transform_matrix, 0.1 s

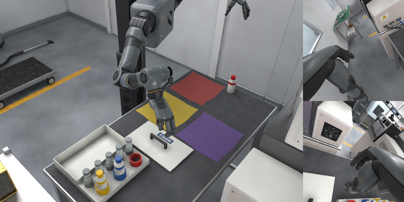R 407 -686 226, 2 0 -100, 75 -66 2, 48, tips 17 15 123, 26 79 125, 6 79 125, -13 40 66. L 478 267 359, -1 0 -100, -100 0 1, 96, tips 17 13 122, 29 -106 123, 6 -107 125, -18 -107 121. Base. Camera 700 -1469 1039, -32 71 -63, 91 41 0
right matrix: 0.664 0.748 0.020 0.407 0.748 -0.664 -0.003 -0.686 0.011 0.017 -1.000 0.226; gripper: 0.048; thumb: 0.017 0.015 0.123; index: 0.026 0.079 0.125; middle: 0.006 0.079 0.125; ring: -0.013 0.040 0.066
left matrix: -0.002 -1.000 -0.008 0.478 -1.000 0.002 -0.005 0.267 0.005 0.008 -1.000 0.359; gripper: 0.096; thumb: 0.017 0.013 0.122; index: 0.029 -0.106 0.123; middle: 0.006 -0.107 0.125; ring: -0.018 -0.107 0.121
base: 0.000 0.000 0.000

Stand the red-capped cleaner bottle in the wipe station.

right matrix: 0.596 0.803 0.020 0.430 0.803 -0.596 -0.001 -0.641 0.011 0.017 -1.000 0.226; thumb: 0.017 0.014 0.123; ring: -0.013 0.041 0.066
left matrix: -0.002 -1.000 -0.007 0.478 -1.000 0.002 -0.005 0.267 0.005 0.007 -1.000 0.359
